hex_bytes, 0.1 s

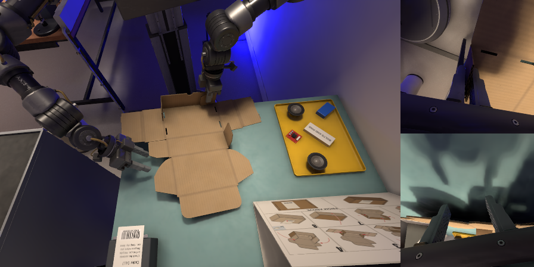R -246 626 249, 60 80 -6, -26 27 93, 57. L -23 618 511, -18 98 -5, 23 0 -97, 8. Base. Camera 1522, -8 87 49, 100 9 0

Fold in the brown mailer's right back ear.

7E47FD8148008008007A3800800800800800800FFF800800800
